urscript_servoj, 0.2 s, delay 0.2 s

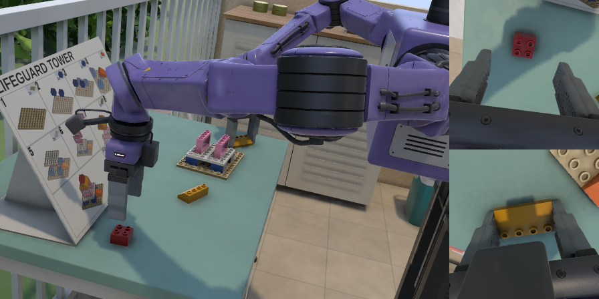R joints 105 54 52 117 -74 -73 -59, 424 -218 15, 0 0 -100, 63 77 0, 63. L joints 106 61 60 99 -59 -88 -112, 512 325 82, 0 0 -100, 13 -99 0, 74. Torso joints 692. Base. Camera 221 988 515, 18 -90 -40, -96 -26 14
servoj([1.8258, 0.9344, 0.9006, 2.0459, -1.2875, -1.2826, -1.0217]) # right
rq_move(85) # right
servoj([1.8569, 1.0616, 1.0513, 1.7244, -1.0225, -1.5287, -1.9563]) # left
rq_move(55) # left
set_torso([0.692])
set_base([0.000, 0.000, 0.0000])

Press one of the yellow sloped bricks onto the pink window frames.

servoj([1.9176, 0.9435, 0.9177, 2.0845, -1.1818, -1.3609, -0.9471]) # right
rq_move(112) # right
servoj([1.8576, 1.0626, 1.0514, 1.7249, -1.0221, -1.5295, -1.9564]) # left
set_base([0.000, 0.000, 0.0002])
